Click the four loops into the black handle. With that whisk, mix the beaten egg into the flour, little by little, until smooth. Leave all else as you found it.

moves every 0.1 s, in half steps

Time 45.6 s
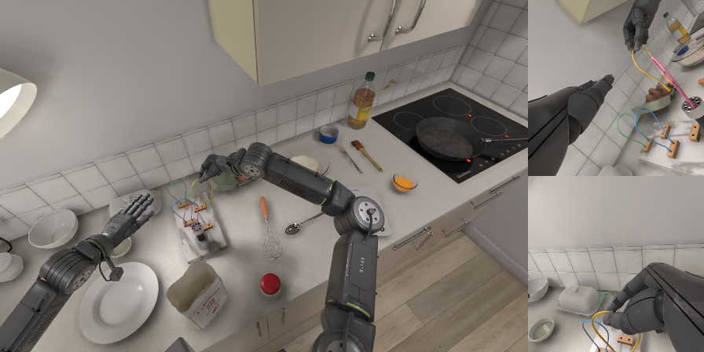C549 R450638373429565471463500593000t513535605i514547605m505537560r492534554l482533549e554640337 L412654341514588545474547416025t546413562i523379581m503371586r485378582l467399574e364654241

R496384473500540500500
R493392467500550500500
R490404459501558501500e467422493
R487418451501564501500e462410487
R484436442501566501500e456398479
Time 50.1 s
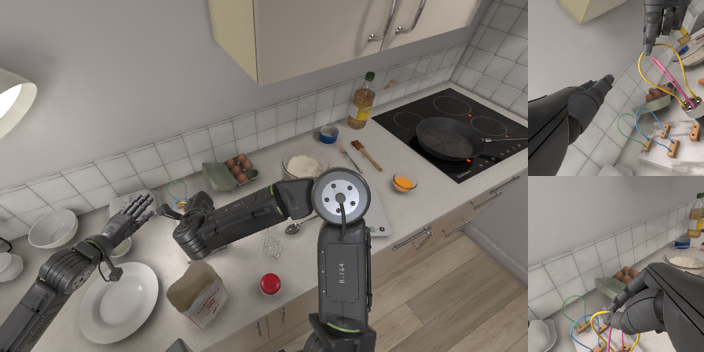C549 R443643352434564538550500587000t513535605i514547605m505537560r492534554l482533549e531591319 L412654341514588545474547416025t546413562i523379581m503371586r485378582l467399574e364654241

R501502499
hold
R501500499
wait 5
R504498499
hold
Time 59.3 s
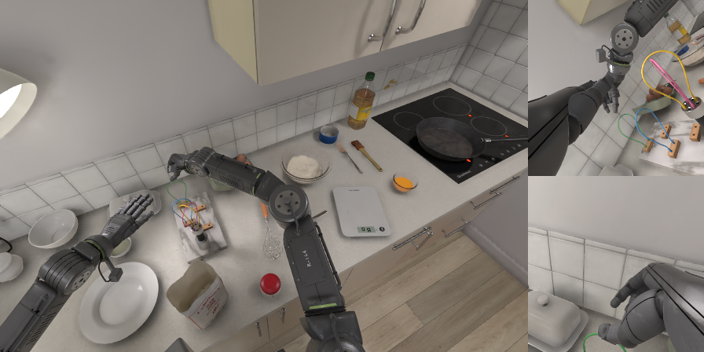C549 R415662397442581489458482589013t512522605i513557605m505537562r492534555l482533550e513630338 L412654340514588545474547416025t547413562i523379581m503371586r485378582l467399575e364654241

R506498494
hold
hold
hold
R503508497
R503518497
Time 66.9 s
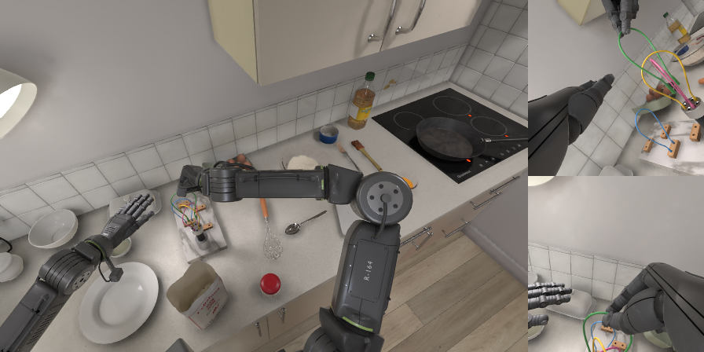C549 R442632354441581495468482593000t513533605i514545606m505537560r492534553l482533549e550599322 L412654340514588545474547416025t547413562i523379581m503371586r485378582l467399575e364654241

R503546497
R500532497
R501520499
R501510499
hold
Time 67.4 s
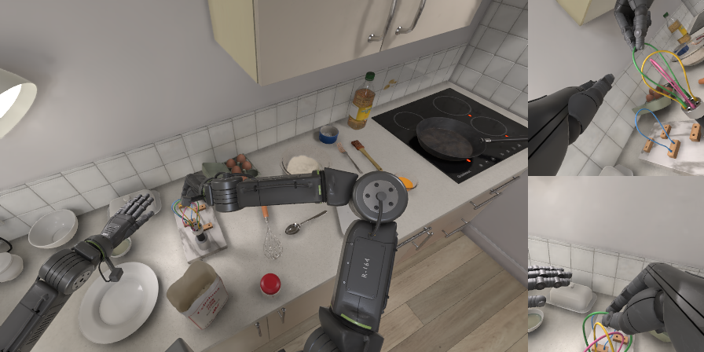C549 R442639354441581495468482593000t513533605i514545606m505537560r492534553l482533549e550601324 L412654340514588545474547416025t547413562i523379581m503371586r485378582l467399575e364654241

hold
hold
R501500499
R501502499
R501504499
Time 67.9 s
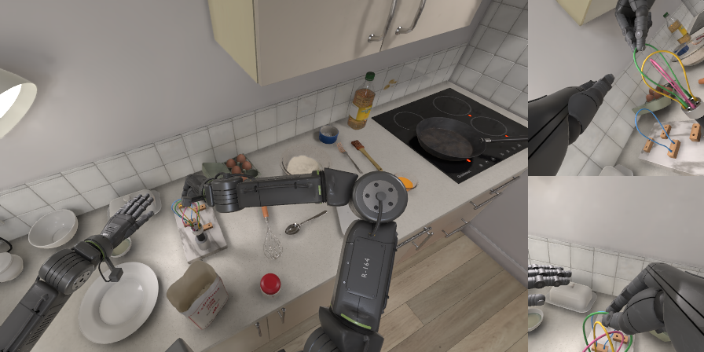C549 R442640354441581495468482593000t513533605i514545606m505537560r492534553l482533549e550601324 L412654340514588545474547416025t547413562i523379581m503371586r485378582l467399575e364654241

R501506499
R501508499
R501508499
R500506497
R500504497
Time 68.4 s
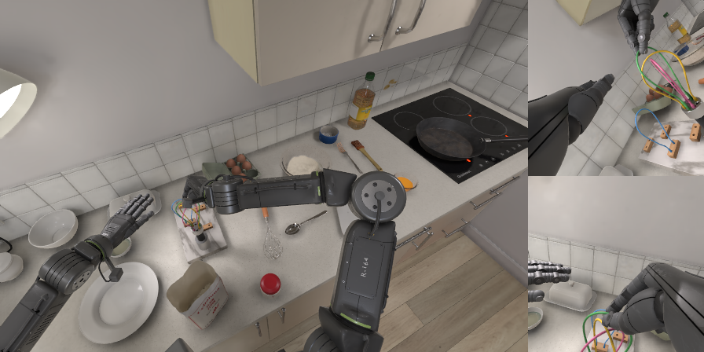C549 R442641355441581495468482593000t513533605i514545606m505537560r492534553l482533549e550602325 L412654340514588545474547416025t547413562i523379581m503371586r485378582l467399575e364654241

R500502497
hold
hold
hold
Rt500502499
Rt500501500i500501500
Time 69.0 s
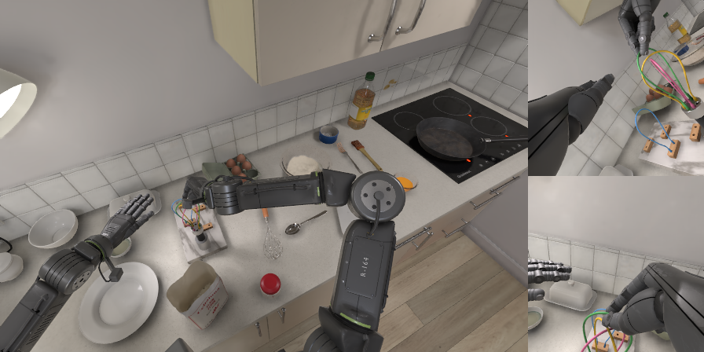C549 R442642355441581495468482593000t513533605i514545606m505537560r492534553l482533549e550602325 L412654340514588545474547416025t547413562i523379581m503371586r485378582l467399575e364654241

Rt500499500
Rt500498500i500502501
Rt500498500i499504501
Rt500498499i499505500
Rt500494499i499508499m500500501r500500501
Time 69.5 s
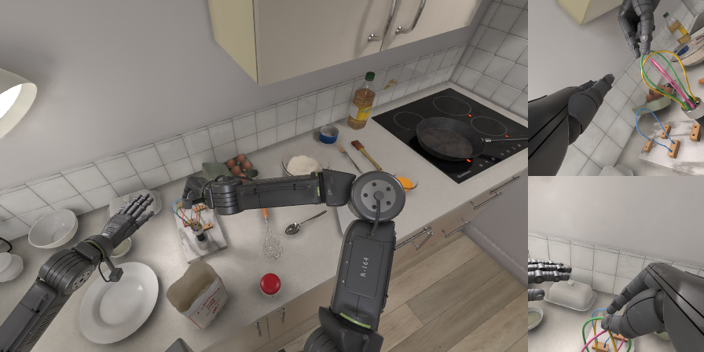C549 R442642355441581495468482593000t512530605i513548607m505537560r492534553l482533549e550602325 L412654340514588545474547416025t547413562i523379581m503371586r485378582l467399575e364654241

Rt500496499i499505499m500500502l500500501
Ri500504499r500500502
hold
hold
hold
R501488499
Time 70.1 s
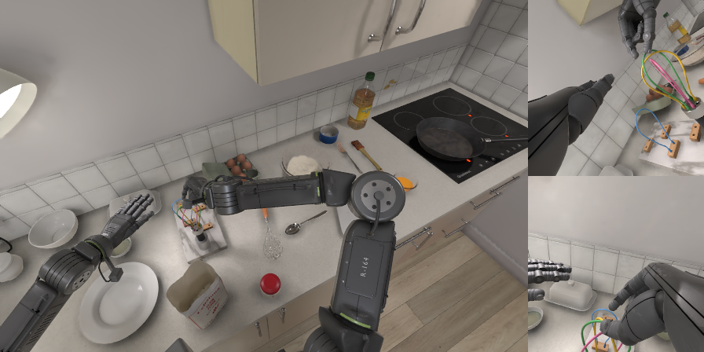C549 R442642355441581495468482593006t512526604i513553606m505537562r492534555l482533550e550602325 L412654340514588545474547416025t547413562i523379581m503371586r485378582l467399575e364654241

R500476500500502497500
R494462511501502493500
R484454527506502486500 L503498497
R466460557511502472500e424466494 L510494504
R449470585517504458500e385470499 L523490511
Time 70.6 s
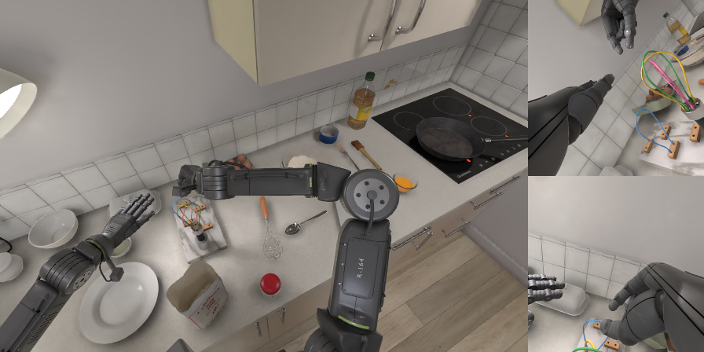C549 R439635361449586498467482593006t512526604i513553606m505537562r492534555l482533550e545599324 L413654341514588545474547416025t547413562i523379581m503371586r485378582l467399575e364654241

R435480608523506446500e352480501 L545482525500502500500
R431486615524506442500e333500503 L569476538
R435490608524506445500 L595476552
R443492593523506452500 L615478561
R456494569518504465500e376544500 L626486564
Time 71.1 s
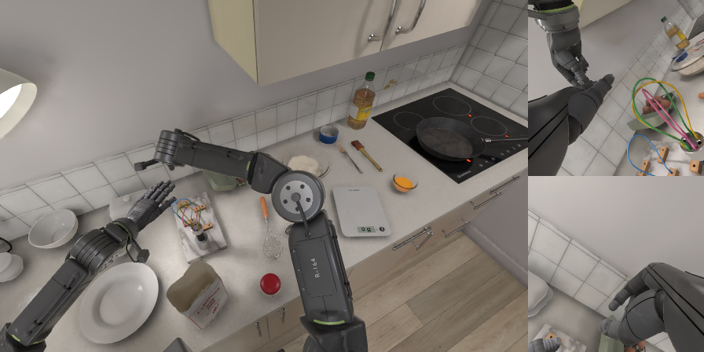C549 R427633383485598513464482591006t512526604i513553606m505537562r492534555l482533550e515598324 L428650350514588545473547416025t547413562i523379581m503371586r485378582l467399575e370652255

R472494548513504476500e408542501 L624494559
R486498525508502486500e445532501 L599518545
L566540530
L534552514
L516552504
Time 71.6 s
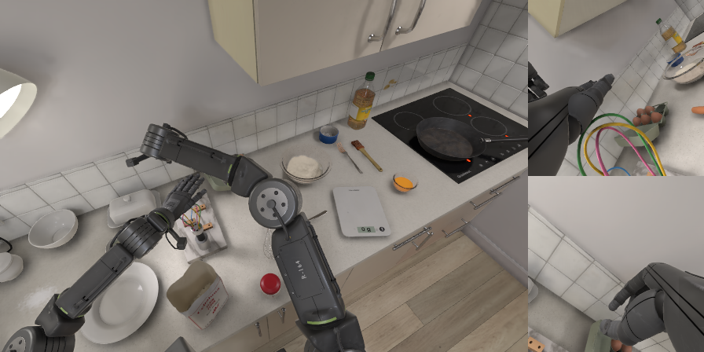C549 R424632388493598518463481591006t512526604i513553606m505537562r492534555l482533550e503603324 L444656358514588545473547416025t547413562i523379581m503371586r485378582l467399575e381653269

L506542500
L506534500
L504528501
L504528501
L501534504e501512499
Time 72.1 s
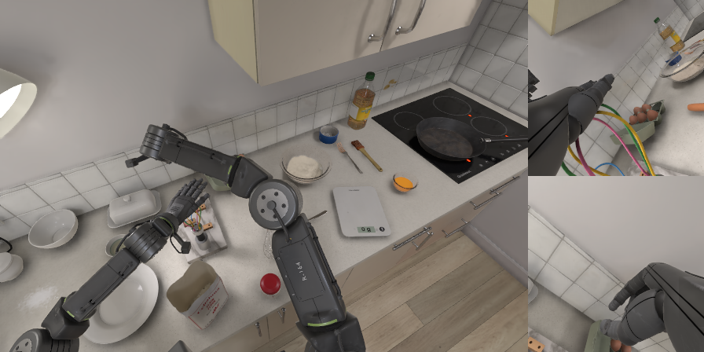C549 R424632387493598518463481591006t512526604i513553606m505537562r492534555l482533550e503603324 L445660358514588545473548416025t547413562i523379581m503371586r485378582l467399575e382657269

L501536507
L499536507
hold
Lt499500501
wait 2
Lt501500500
hold
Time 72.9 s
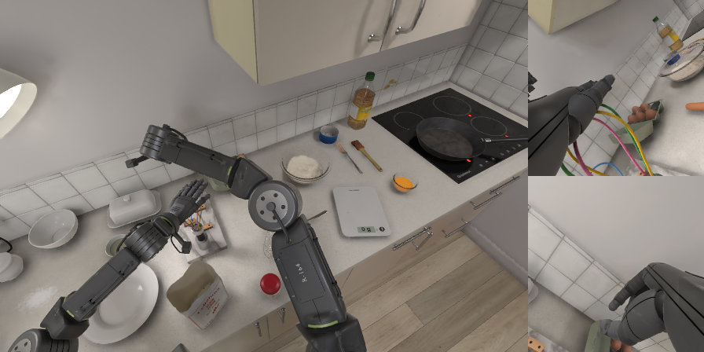C549 R424632387493598518463481591006t512526604i513553606m505537562r492534555l482533550e503604324 L445660358514588544473547416025t548413563i523379581m503371586r485378582l467399574e382656269

R497502506
R497502508
Lt498499500
hold
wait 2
Rt500495500i499504499 L497524503
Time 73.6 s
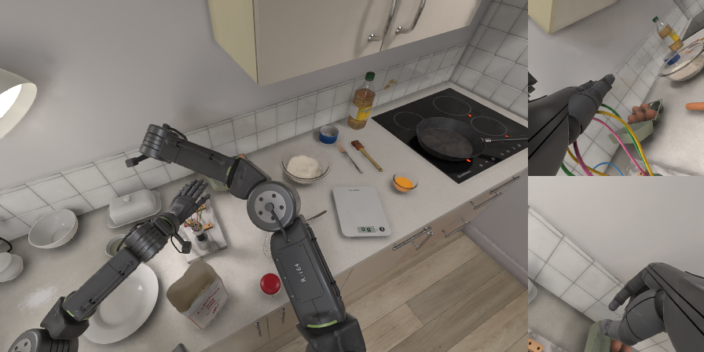C549 R424632388493598518463481591006t512526604i513553606m505537562r492534555l482533550e502604324 L445660358514588544473547416025t547413563i523379581m503371586r485378582l467399574e382656269

Ri499505499 L497512500
L496490499
Ri500502500 L496468496501500499500
L484438490501502496500
L467414482501504493500
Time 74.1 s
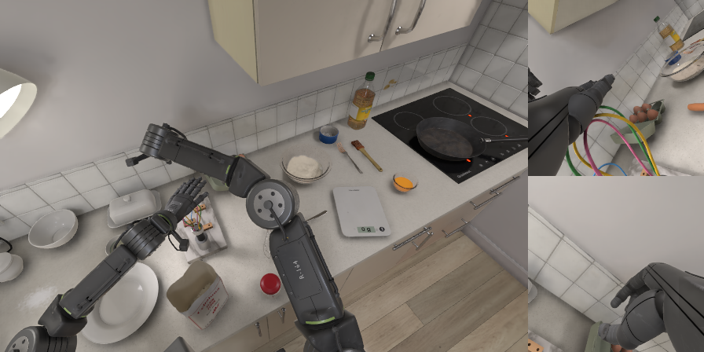C549 R423633389493598518463481591013t512522604i513557605m505537562r492534555l482533550e502604324 L444657358515589544473546415025t547413563i523379581m503371586r485378582l467399574e381654269

L432414469500506489500
L398430458497510483500
L371446453494512477500t501500500
L360454451493512476500
L359454449492512475500t499500500
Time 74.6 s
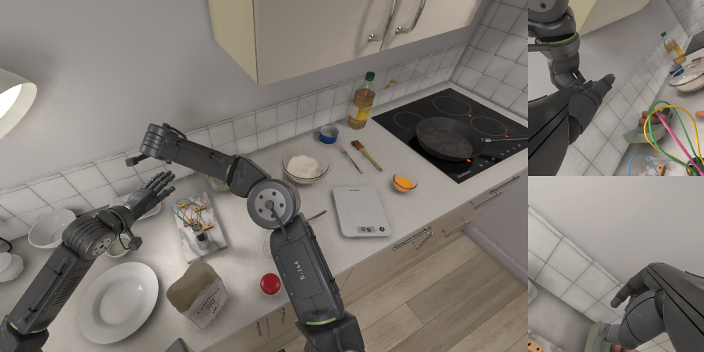C549 R424633388493598518463481591013t512522604i513557605m505537562r492534555l482533550e503604324 L425643351527587540473547416025t548413562i523379581m503371586r485378582l467399574e371650257

R503502497 L360454448493514476500t498499500
R504508493501502496500 L361454446493514476500t497499500
R501520487504502487500 L363456448493514476500t496498500e479498456
R497542477510504476500e475512497 L371458451492512477500t499500500e484490470
R494564466514504463500e463516494 L384462458493512479500t501501500e492486483
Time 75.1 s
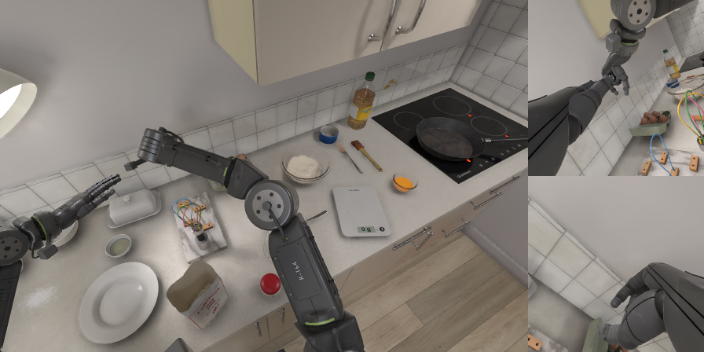C549 R424634388497598519463481591013t512522604i513557605m505537562r492534555l482533550e502604323 L399634341544583534474547416024t545412563i523379581m503371586r485378582l467398574e365650246

R493586456521506450500 L412470466496508484500t504502500
R493600451524506442500 L439478476497506489500t503501500
R496602451524506442500e428538482 L469488486t496498500
R496592453520506446500e432554489 Lt498499500
R499572465516504459500e446552494 Ll500500499
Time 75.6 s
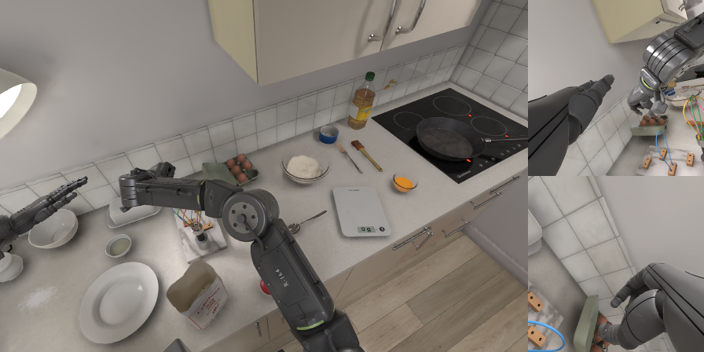C549 R423654379534588533460482590013t512522604i513557605m505537562r492534555l482533550e490609321 L384629335553579529474548416024t546412563i523379581m503371586r485378582l467398573e365649245

R500550475511502472500e460542497
R501528484507502484500e475528497
Ll500498497
hold
hold
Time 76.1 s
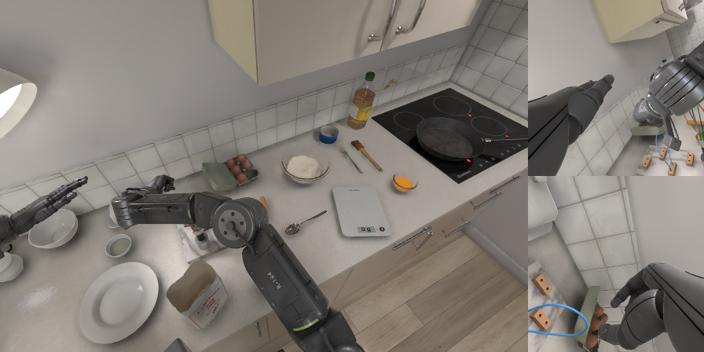C549 R423660376546581537459482589013t512522604i513557605m505537562r492534555l482533550e486614320 L384629336553580529474548416025t546413563i523379581m503371586r485378582l467399575e365649245

hold
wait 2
R507498496
L506498500
R508498497
hold
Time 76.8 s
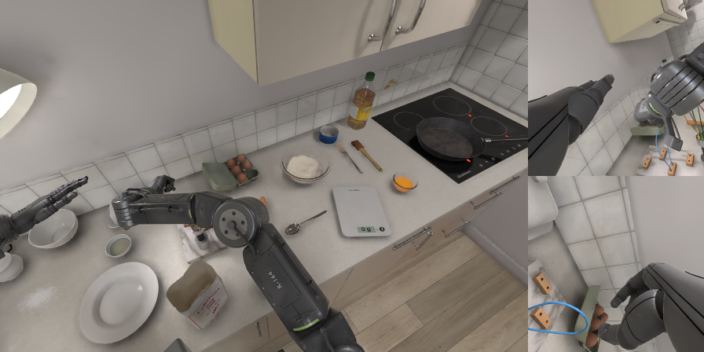C549 R423660375546581537459482589013t512522604i513557605m505537562r492534555l482533550e486614320 L384629336553580529474547416025t546413563i523379581m503371586r485378582l467399575e365649245

hold
hold
R503500497
R504508499
R504518499
R504532501
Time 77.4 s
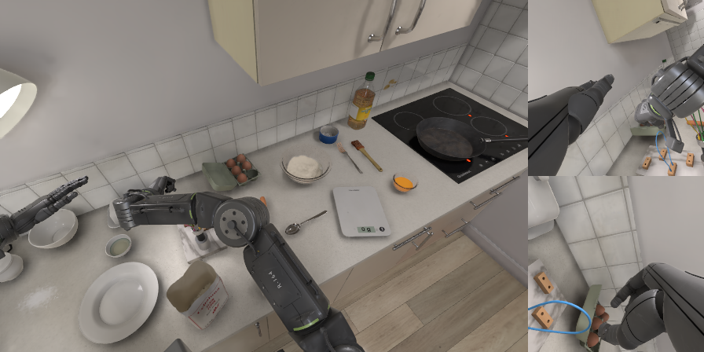C549 R423662375546581537459482589013t512522604i513557605m505537562r492534555l482533550e486614321 L384629336553580529474548416025t546413563i523379581m503371586r485378582l467399575e365648245

R504540501
R503538500
R504532499
hold
R504508499
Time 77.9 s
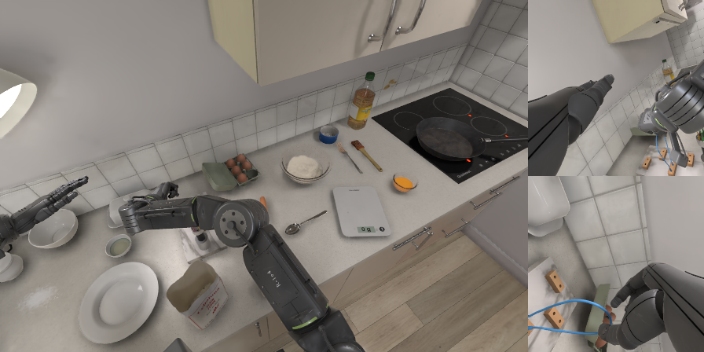C549 R423668376546581537459482589013t512522604i513557605m505537562r492534555l482533550e486617322 L384629336553580529474547416025t546413563i523379581m503371586r485378582l467399575e365648245

hold
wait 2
Rt500505500i500497500
hold
Ri500496500
Rt500504500i500496500
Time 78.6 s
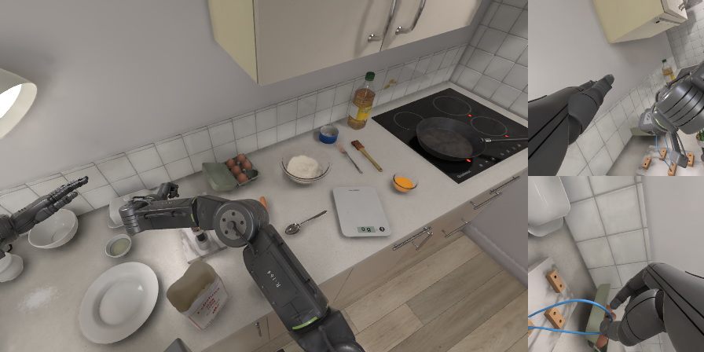C549 R423669376546581537459482589007t512526604i513554605m505537562r492534555l482533550e486618322 L384629336553580529474547416025t546413563i523379581m503371586r485378582l467399575e365648245

Ri500496500
Rt500503500i500496500
Rt500504500i500496500
Ri500496500
Rt500504500i500496500
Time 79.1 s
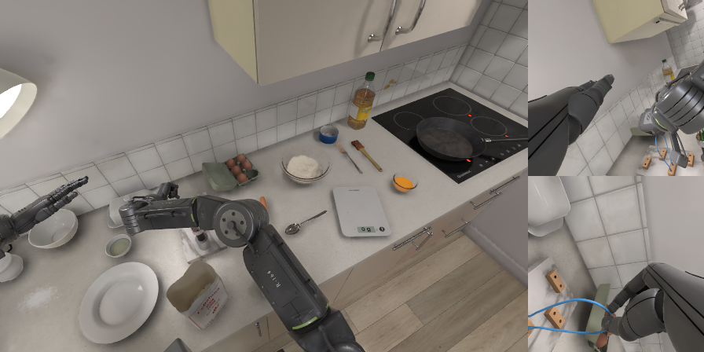C549 R423669376546581537459482589000t513531604i513548605m505537562r492534555l482533550e486617322 L384629336553580529474547416025t546413563i523379581m503371586r485378582l467399575e365648245

Rt500504500i500496500
Rt500504500i501495500
Rt500501500i500497500
Rt500501499i500498499r500500499
Ri500498499m500500499l500500499
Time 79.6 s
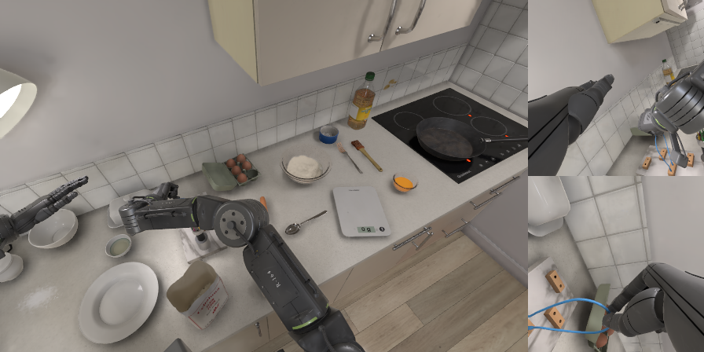C549 R423669376546581537459482589000t512533605i514545606m505537562r492534555l482533550e486617322 L384629336553580529474547416025t546413563i523379581m503371586r485378582l467399575e365648245

Rt501505499i501496499m500500498r500500498
hold
hold
Ri500498499
hold
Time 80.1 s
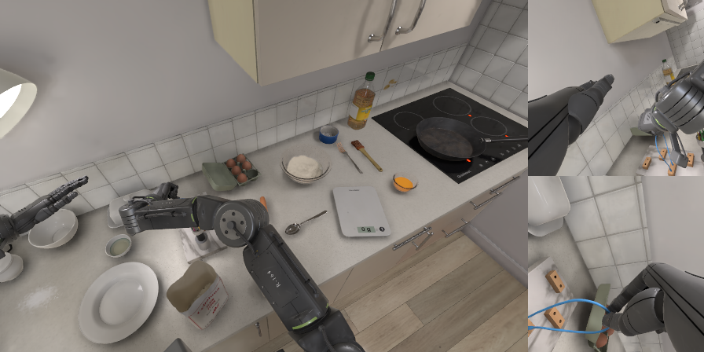C549 R423669376546581537459482589000t513533605i514544606m505537560r492534553l482533549e486618322 L384629336553580529474547416025t546413563i523379581m503371586r485378582l467399575e365648245

hold
R504498496
R506494494
R507486493
R507476493
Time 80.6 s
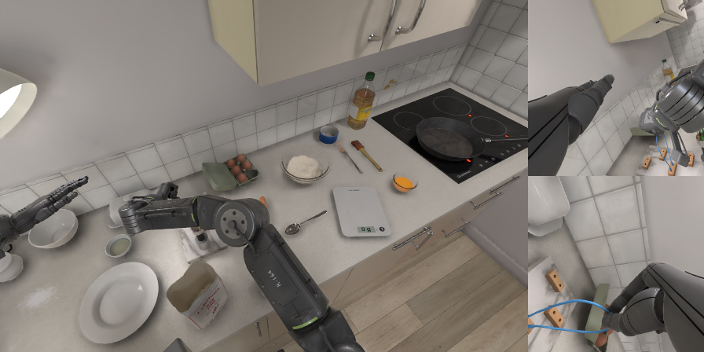C549 R424668375546581537459482589000t513532605i514543605m505537560r492534553l482533549e486617322 L384629336553580529474547416025t546413563i523379581m503371586r485378582l467399575e365649245

R506460492e501478490
R506442492500498500500e503468486
R507422490500494500500
R510404490500486500500
R513390487500476500500e544438487
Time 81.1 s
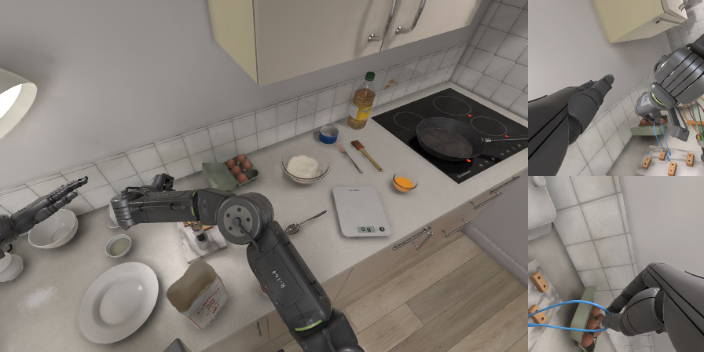C549 R424654373544581539455482587000t513532605i514543605m505537560r492534553l482533549e489610320 L384629336553580529474548416025t546413563i523379581m503371586r485378582l467399575e365648245

R517380483500466500500e559430489 L504498499
R521374479500454500500e578428490
R524372473500444500500
R527370473500438500500
R528372472500434500500
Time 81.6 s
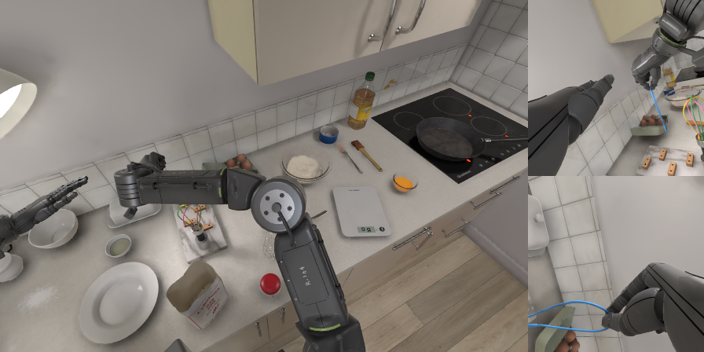C549 R428629369528581552427483567000t513532605i514543605m505537560r492534553l482533549e505596319 L384629336553580529474548416025t546413563i523379581m503371586r485378582l467399575e365649245

R530378470500432500500
R530386470500432500500e593486511
R531402469500432500500e586498513
R531420469500430500500e578510518
R534442469500430500500e574526525
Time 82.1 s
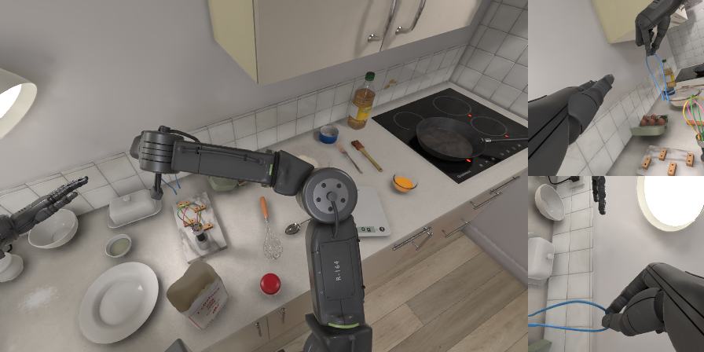C549 R432608363502580560405483525000t513532605i514543605m505537560r492534553l482533549e525593321 L384629336553580529474548416025t546413563i523379581m503371586r485378582l467399575e365649245

R534462469499430501500e568536531
R535480467499432501500
R535490467499434501500
R535498467499440501500
R534502469499446501500
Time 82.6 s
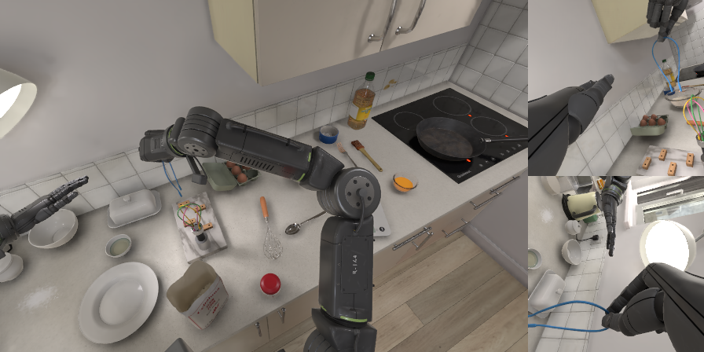C549 R438605357475580554403483481000t513532605i514543605m505537560r492534553l482533549e537601327 L384629336553580529474547416025t546413563i523379581m503371586r485378582l467399575e365648245

R528502472499456499500
R524502476499466499500
R517502480499478499500
R513502484499486499500
hold
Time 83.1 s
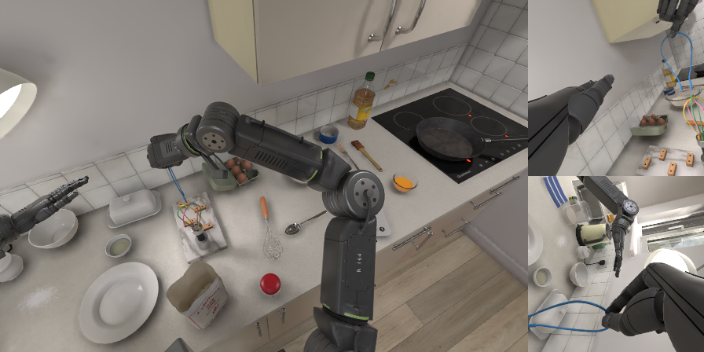C549 R441605353465580548409483462000t513532605i514543605m505537560r492534553l482533549e542606330 L384629336553580529474547416025t546413563i523379581m503371586r485378582l467399575e365648245

hold
hold
hold
hold
hold
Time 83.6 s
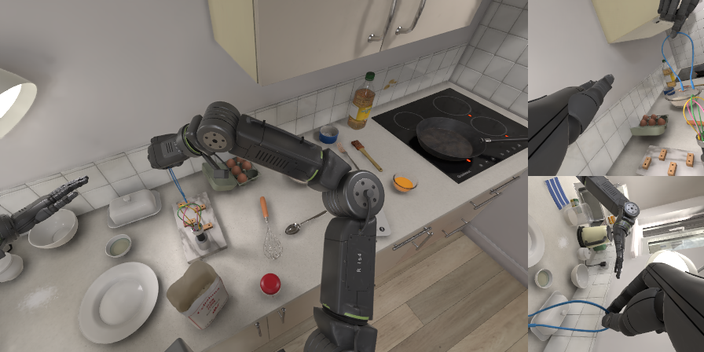C549 R442605352465581547409483461000t513532605i514543605m505537560r492534553l482533549e542607330 L384629336553580529474547416025t546413563i523379581m503371586r485378582l467399575e365648245

R501500496
hold
hold
hold
R500500497500502500500
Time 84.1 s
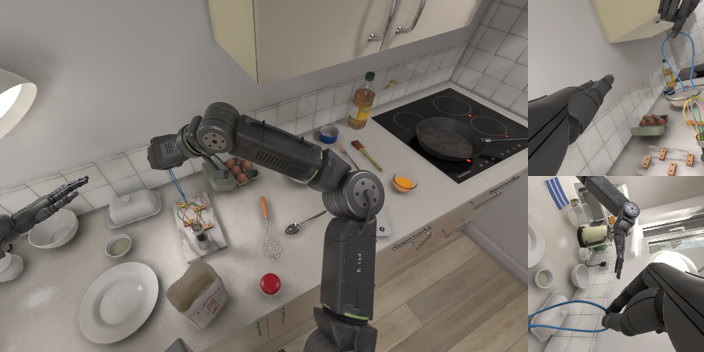C549 R441605352465581547409483461000t513532605i514543605m505537560r492534553l482533549e542607330 L384629336553580529474547416025t546413563i523379581m503371586r485378582l467399575e365648245

R501502496500504500500
R500512494500506500500
R501522493500508500500e510502499
R501538493500508500500e514504500
R500550494500508503500e517508500
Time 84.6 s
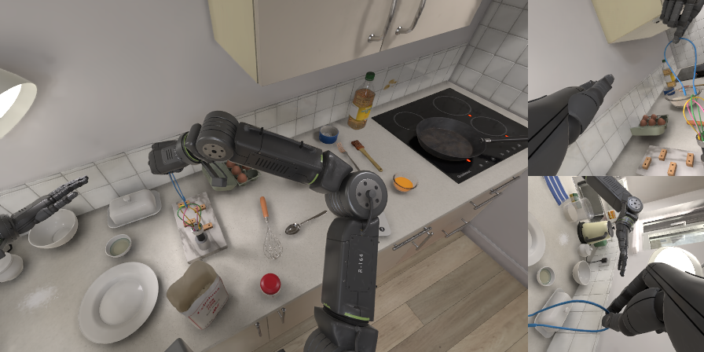C549 R441608352467581549408483465000t513532605i514543605m505537560r492534553l482533549e543606329 L384629336553580529474547416025t546413563i523379581m503371586r485378582l467399575e365648245

R501564496
R501576496500504500500
R503582497
R503586497
R503582497
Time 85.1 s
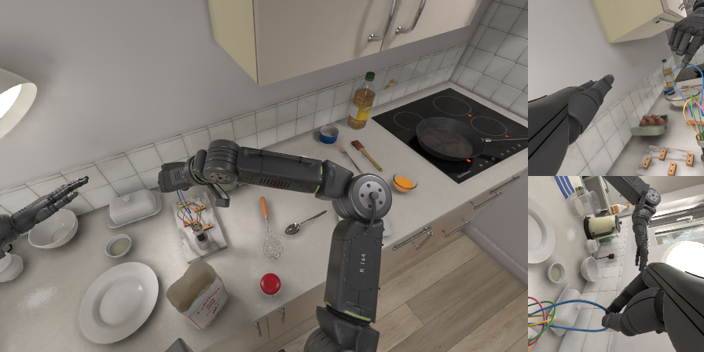C549 R441625351468581550407483468000t513532605i514543606m505537560r492534553l482533549e547611331 L384629336553580529474547416025t546413563i523379581m503371586r485378582l467399575e365649245

R503576497e510526510
R501562499e510520507
R501550499e506514506
R501534499
R503522497
